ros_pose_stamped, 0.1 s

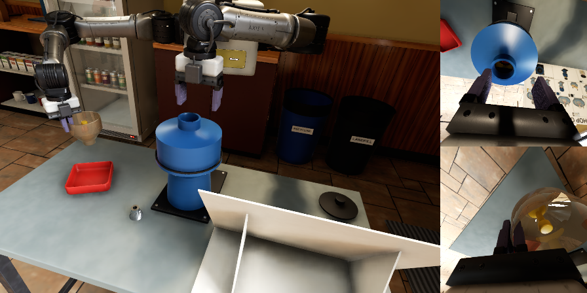R 417 -492 111, 0 1 -100, -68 74 0, 5. L 592 -32 314, 0 0 -100, 23 97 0, 76. Camera 1156 25 552, -84 0 -54, -4 100 6
right_pose: {position: {x: 0.4172, y: -0.4915, z: 0.1112}, orientation: {x: -0.363, y: 0.932, z: 0.002, w: 0.003}}
right_gripper: {position: 0.0052}
left_pose: {position: {x: 0.5917, y: -0.0325, z: 0.3143}, orientation: {x: -0.115, y: -0.993, z: 0.001, w: 0.001}}
left_gripper: {position: 0.0757}

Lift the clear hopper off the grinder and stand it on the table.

right_pose: {position: {x: 0.4146, y: -0.4967, z: 0.0892}, orientation: {x: -0.362, y: 0.932, z: 0.002, w: 0.003}}
right_gripper: {position: 0.0001}
left_pose: {position: {x: 0.5917, y: -0.0526, z: 0.3102}, orientation: {x: -0.112, y: -0.994, z: 0.000, w: 0.001}}
